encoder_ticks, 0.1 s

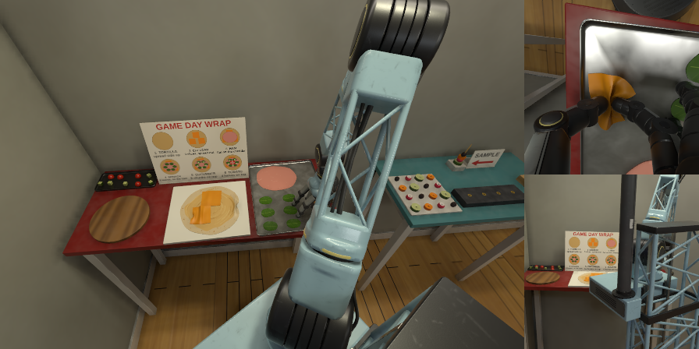R joints 61 34 9 126 -21 21 -97, 363 -420 26, -2 -4 -100, 44 90 -5, 4, tips 0 -17 173, 30 98 174, 0 10 174, -30 99 175. Torso joints 586. Base. Camera 5 154 839, 56 -43 -71, -60 -80 0
2737,2431,2150,3484,1804,2281,947,4,0,-17,173,30,98,174,0,10,174,-30,99,175,586,0,0,2048

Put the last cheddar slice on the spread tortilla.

2738,2434,2148,3481,1803,2281,946,0,0,-10,172,30,95,176,0,3,171,-30,95,177,585,0,0,2048
